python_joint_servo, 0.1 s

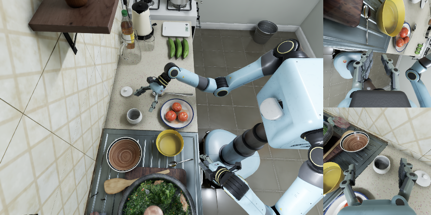R joints 45 -7 78 -152 74 -34, 719 -63 155, 64 55 -54, 65 -76 -1, 104. L joints 14 37 130 70 -96 57, 410 211 119, 29 -56 -78, 21 -76 62, 24. Torso joints 428. Camera 606 399 965, 1 -48 -88, -100 -4 1
right.servo_j([0.790, -0.121, 1.370, -2.660, 1.285, -0.586])
right.gripper.move(0.104)
left.servo_j([0.238, 0.639, 2.271, 1.224, -1.680, 0.995])
left.gripper.move(0.024)
torso.move(0.428)

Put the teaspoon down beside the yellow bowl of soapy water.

finish()
